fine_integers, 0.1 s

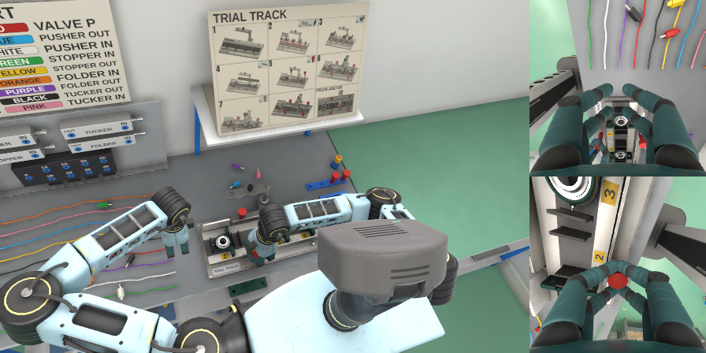R 312 11 68, -2 8 -100, -97 -26 0, 0, tips 19 -4 129, 19 5 130, -19 5 129, -19 -5 129. L 375 232 149, 0 0 -100, 100 -1 0, 11, tips 19 14 131, 19 -14 131, -19 -14 131, -19 14 131. Base. Camera -2 256 1107, 46 -29 -84, -30 -94 15
31190,1055,6763,-24521,18847,1048,0,1924,-438,12914,1857,492,13022,-1857,467,12935,-1857,-490,12948,37467,23163,14865,22335,22052,-30,1123,1862,1361,13072,1857,-1382,13069,-1857,-1373,13087,-1857,1405,13054,0,0,0

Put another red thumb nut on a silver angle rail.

31251,1024,6538,-24520,18838,1044,0,1877,1988,11247,1857,-3202,9960,-1857,-3068,10091,-1857,3005,10086,37470,23169,14860,22340,22058,-17,1123,1862,1378,13078,1857,-1390,13064,-1857,-1304,13083,-1857,1412,13050,1,11,2
